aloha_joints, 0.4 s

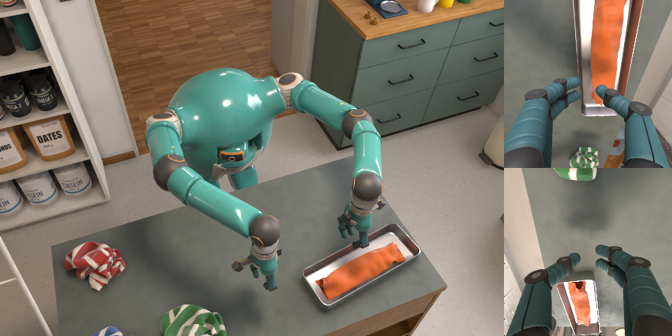R joints 139 45 -109 52 -55 90 31, 641 -158 1009, -1 0 -100, -100 1 1, 22, tips 0 -20 146, 12 19 147, -12 19 147. L joints 126 41 -74 51 -82 103 37, 642 124 1009, 0 0 -100, 100 -2 0, 22, tips 0 20 145, 12 -19 147, -12 -19 146. Torso joints 388. Base. Camera 1133 -424 2101, -59 28 -76, 44 90 -1
[2.193, 0.721, -1.293, 0.884, -1.435, 1.792, 0.650, 0.18, 0.000, 0.020, 0.145, 0.012, -0.019, 0.147, -0.012, -0.019, 0.146, 2.424, 0.788, -1.906, 0.916, -0.956, 1.568, 0.537, 0.17, 0.000, -0.020, 0.146, 0.012, 0.019, 0.147, -0.012, 0.019, 0.147, 0.388, 0.000, 0.000, 0.000]

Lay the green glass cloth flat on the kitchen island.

[2.192, 0.723, -1.292, 0.887, -1.435, 1.792, 0.651, 0.18, 0.000, 0.020, 0.145, 0.012, -0.020, 0.147, -0.012, -0.019, 0.147, 2.425, 0.788, -1.906, 0.917, -0.956, 1.568, 0.538, 0.18, 0.000, -0.020, 0.146, 0.012, 0.019, 0.147, -0.012, 0.019, 0.147, 0.388, -0.005, -0.067, -0.034]
